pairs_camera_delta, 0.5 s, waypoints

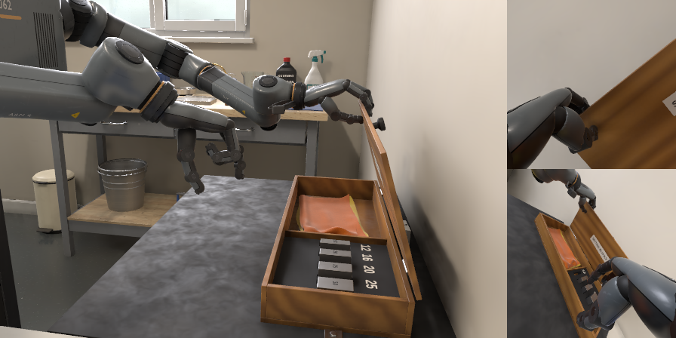R -54 13 695, 25 95 16, 91 -29 29, 35, tips 17 11 124, 27 82 125, 6 44 74, -13 40 66. L 243 -116 985, 75 66 6, -64 70 32, 6, tips 18 -41 118, 25 -64 122, 6 -64 123, -15 -69 120. Base. Camera 368, 1 -96 -27

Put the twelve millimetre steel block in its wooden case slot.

R: position x=-6 y=-3 z=-42 rotation rx=-7.2 ry=-19.3 rz=-4.5 grip=+5 thumb thumb_x=+0 thumb_y=-3 thumb_z=+0 index index_x=+0 index_y=+3 index_z=+0 middle middle_x=+0 middle_y=+0 middle_z=+1 ring ring_x=+0 ring_y=+0 ring_z=+1 | L: position x=-80 y=+40 z=+25 rotation rx=-0.7 ry=+0.9 rz=-3.0 grip=+7 thumb thumb_x=-1 thumb_y=+11 thumb_z=+5 index index_x=+0 index_y=-2 index_z=+2 middle middle_x=+0 middle_y=+0 middle_z=+2 ring ring_x=+0 ring_y=+0 ring_z=+1 | base forward=+0 left=+0 turn_left=+0.0
